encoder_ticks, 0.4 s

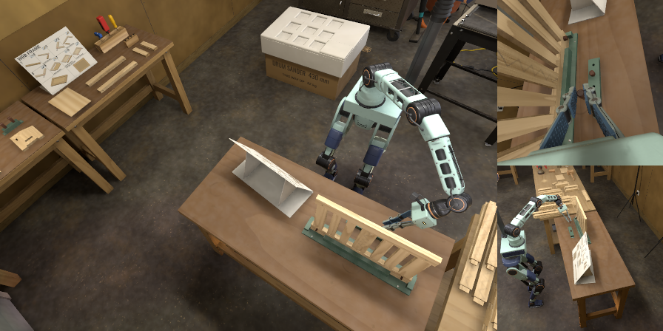R joints -45 69 4 49 -44 78 -38, 592 335 140, 35 -54 -77, -94 -25 -25, 17. Torso joints 364. Base. Camera 1233 221 1353, -40 -39 -83, -57 81 -11
1540,2828,2094,2611,1551,2935,1621,17,364,0,0,2048

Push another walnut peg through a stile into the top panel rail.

1534,2792,2084,2596,1600,2899,1834,0,364,0,0,2048
